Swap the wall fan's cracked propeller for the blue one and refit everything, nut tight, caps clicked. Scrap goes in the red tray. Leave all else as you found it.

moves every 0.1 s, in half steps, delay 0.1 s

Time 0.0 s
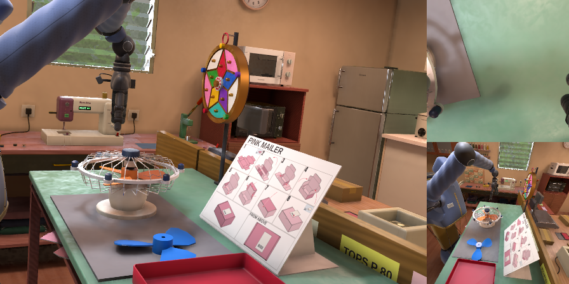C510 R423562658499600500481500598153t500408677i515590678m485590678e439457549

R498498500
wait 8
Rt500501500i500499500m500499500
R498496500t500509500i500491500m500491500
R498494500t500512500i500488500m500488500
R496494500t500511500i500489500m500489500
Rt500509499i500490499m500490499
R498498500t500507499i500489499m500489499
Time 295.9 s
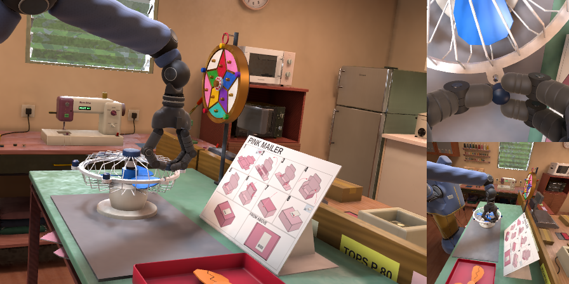C510 R478579566500600500588500548007t500484658i515512660m485514660e409473483

hold
hold
R490506501
R484514503e502508494
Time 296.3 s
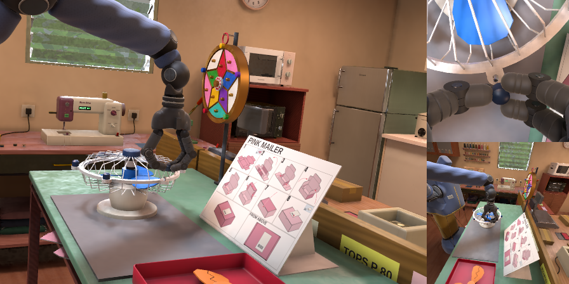C510 R478580566500600500588500548007t500484658i515512660m485514660e409474482

R486520503e504510494
R492520503e508512497
R496520502e510514497
R498516502
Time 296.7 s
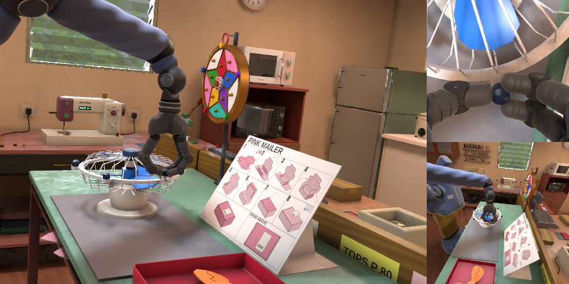C510 R476584567500600500588500548007t500484658i515512660m485514660e410475482

R498508502
hold
hold
Rt500503499i500498499
Rt500501500i500499500m500499499
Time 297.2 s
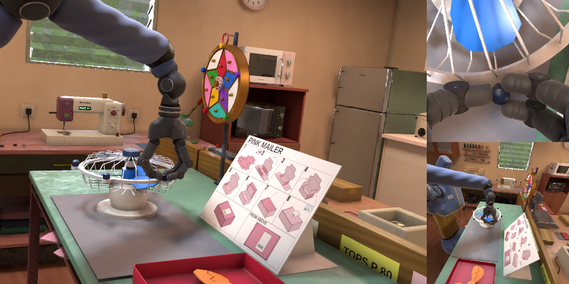C510 R476586566500600500588500548007t500484658i515512660m485514660e410476481

Rt500499500i500501500m500501500
Rt500498500i500502500m500502500
Rt500497499i500504500m500503500
Rt500496500i500505500m500504500
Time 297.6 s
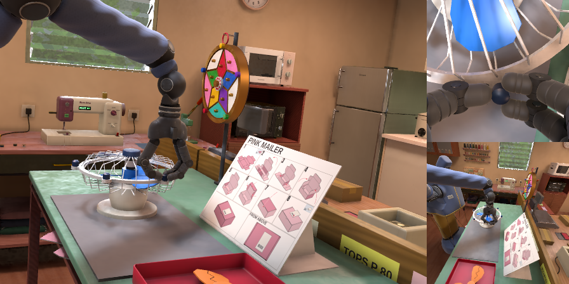C510 R476586567500600500588500548010t500482659i515514660m485515660e410476481

Rt500497500m500504500
Rt500498500i500504500m500504500
Rm500502500
hold
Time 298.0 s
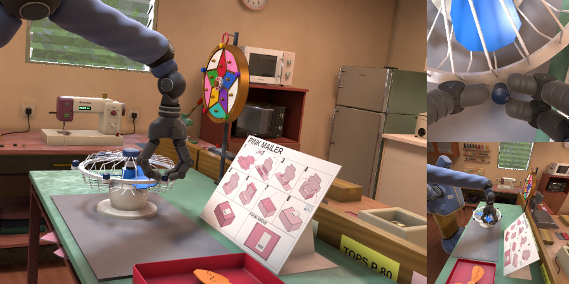C510 R476586567500600500588500548018t500479659i515519660m485520660e410476481

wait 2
R498494502
R498488502
R498482502
R498474502
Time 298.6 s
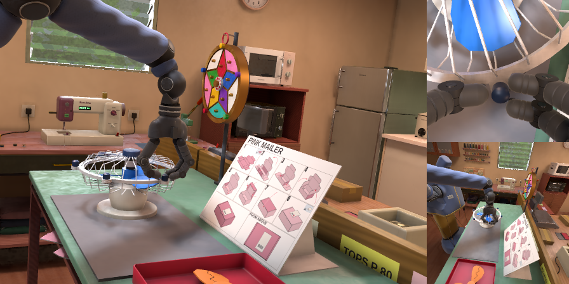C510 R476585567500600500588500548019t500479658i515520660m485520660e410475482

R504470504
R517476513
R529488520
R523500516
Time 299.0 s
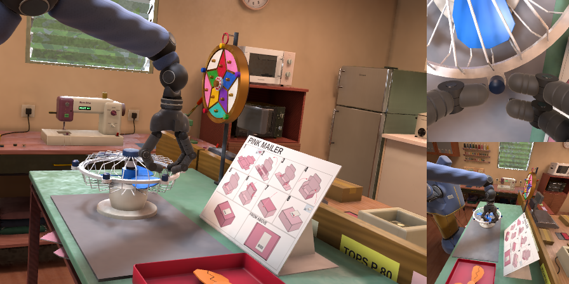C510 R478581567500600500588500548019t500479658i515520660m485520660e409474483

R508508507e507506509
R496514500e504508498
R492518499e506512494
R494520502
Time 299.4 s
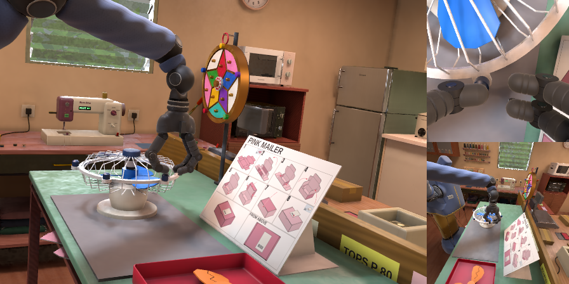C510 R481583569500600500588500548018t500479657i515520660m485520660e411474486

R496526504
R498524504t500498504
Rt500497506
Rt500495508
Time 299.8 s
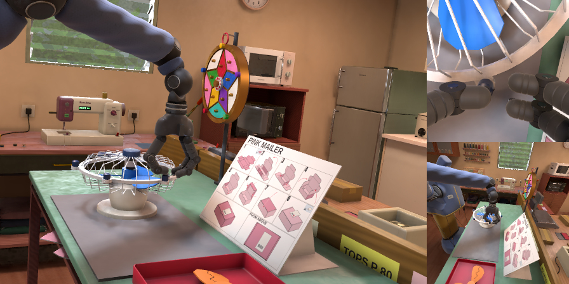C510 R480584569500600500588500548016t500482653i515520660m485520660e412475486

R500514502
R500498500t500494509
R498480498t500493510
R487472487t500493509
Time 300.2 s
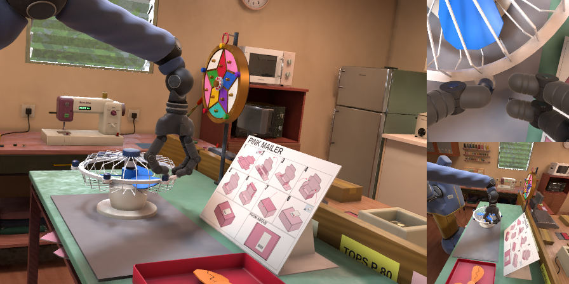C510 R480583569499600500588501548017t500481657i515520660m485520660e411475487

R474472478e478488468
R477480482t500501498
Rt500503495
Rt500504495
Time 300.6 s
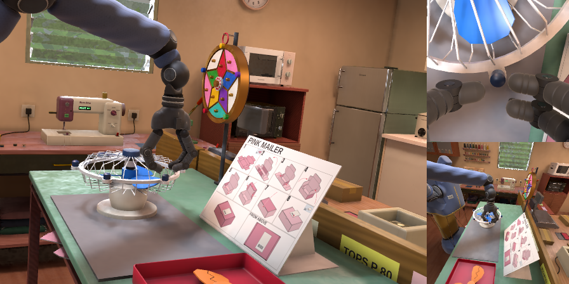C510 R477579566500600500588500548022t500476663i515520660m485520660e408472482

hold
hold
hold
R494494500
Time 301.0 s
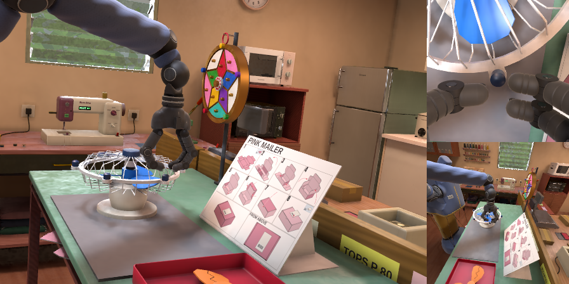C510 R478579566500600500588500548019t500478659i515520660m485520660e408472483

hold
hold
hold
R498486502t500492499i500509500m500509500
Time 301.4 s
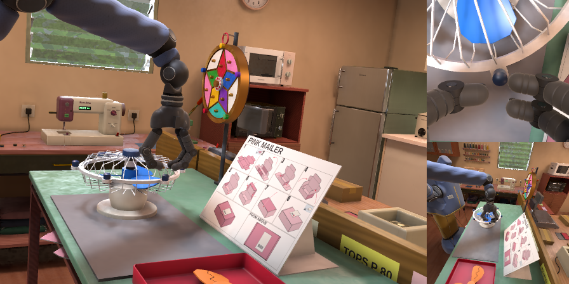C510 R477579566500600500588500548019t500479659i515520660m485520660e408472482

R498472502t500485502i500517504m500517504
R496448502t500483505i500517506m500517506
R494426502i500512505e471454518
R486410499i500505502m500505502e452434522
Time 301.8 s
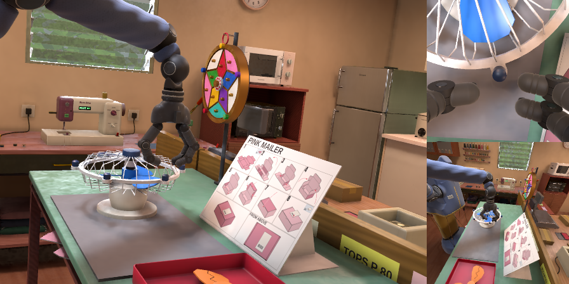C510 R477571566500600500588500548049t500464662i515535665m485535664e404467484

R472406498e451442512
R454422493e459462491
R447444488e464474477
R455468491e471480482
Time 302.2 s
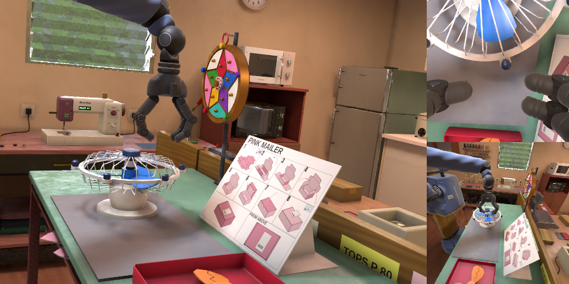C510 R470554564501600500588499548055t500461664i515538666m485538665e393457482

R468482496e479484492
R482492501e490492501
Re498498502
hold
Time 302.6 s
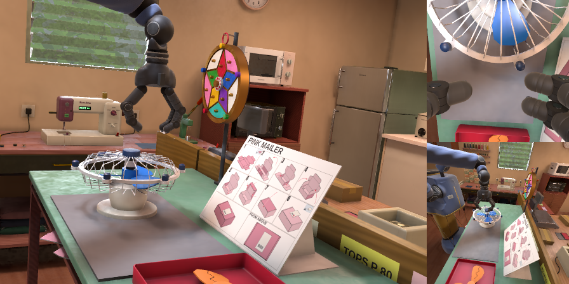C510 R465551563500600500588500548055t500460664i515538665m485538665e390454481

hold
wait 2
R498496504
R498498504
R498498504
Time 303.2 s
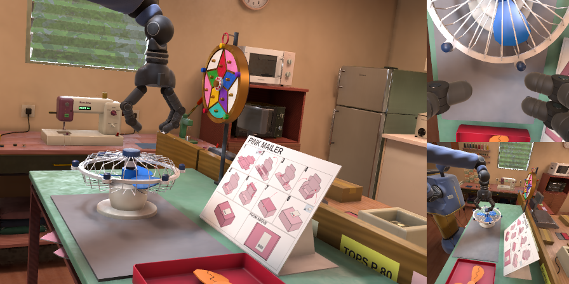C510 R465551563500600500588500548055t500461664i515538665m485538665e390454482

hold
hold
hold
hold
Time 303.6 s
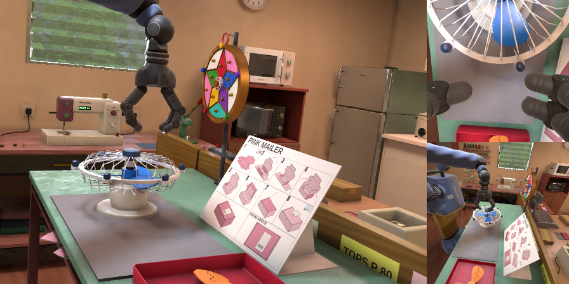C510 R465551563500600500588500548055t500461664i515538665m485538665e390454482

hold
hold
hold
hold
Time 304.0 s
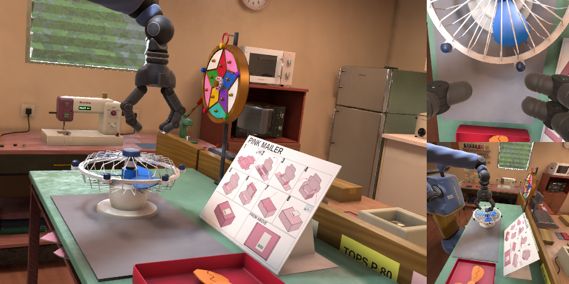C510 R465551563500600500588500548055t500461664i515538665m485538665e390454482

done
